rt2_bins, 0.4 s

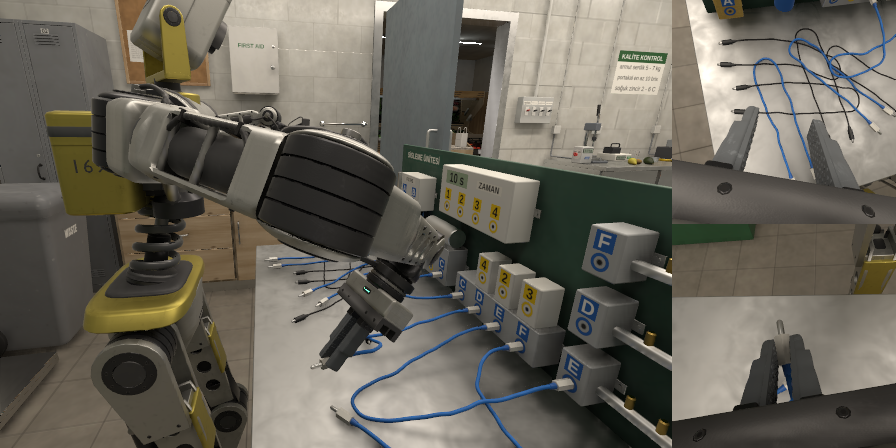R 283 -281 118, -65 -16 -74, -24 97 0, 12. L 337 406 286, 53 -24 -81, -41 -91 0, 46. Base. Camera 198 -696 445, 20 94 -29, 98 -20 1

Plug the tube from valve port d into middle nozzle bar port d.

0 140 136 154 128 128 38 254 128 128 128 128 128 128 148 128 128 128
